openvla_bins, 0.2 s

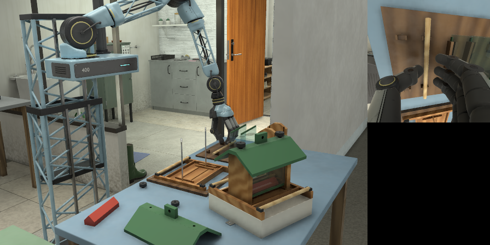R 207 81 1856, 20 97 13, 80 -8 -59, 22, tips 0 -24 176, 30 22 178, 0 22 178, -30 22 178. Base. Camera 609, -3 -97 -25

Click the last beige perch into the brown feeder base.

126 143 128 128 128 128 38 128 128 128 128 128 128 128 128 128 128 128 128 128 128 128
